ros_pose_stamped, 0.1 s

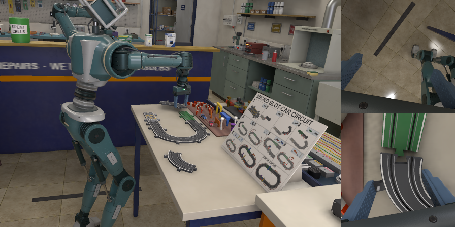R 527 -147 32, -1 0 -100, -100 6 1, 73. L 327 446 320, 0 0 -100, 0 -100 0, 110. Base. Camera -694 -1444 581, 62 71 -33, 76 -64 6
right_pose: {position: {x: 0.5267, y: -0.1469, z: 0.0315}, orientation: {x: 0.687, y: -0.726, z: -0.003, w: 0.003}}
right_gripper: {position: 0.0730}
left_pose: {position: {x: 0.3268, y: 0.4456, z: 0.3196}, orientation: {x: -1.000, y: -0.001, z: -0.001, w: 0.000}}
left_gripper: {position: 0.1100}
base: {forward: 0.0000, left: 0.0000, turn_left: 0.000}

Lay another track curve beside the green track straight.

right_pose: {position: {x: 0.5295, y: -0.1447, z: 0.0215}, orientation: {x: 0.684, y: -0.730, z: -0.002, w: 0.002}}
right_gripper: {position: 0.0617}
left_pose: {position: {x: 0.3264, y: 0.4454, z: 0.3196}, orientation: {x: -1.000, y: -0.001, z: -0.001, w: 0.000}}
base: {forward: -0.0001, left: -0.0002, turn_left: 0.000}
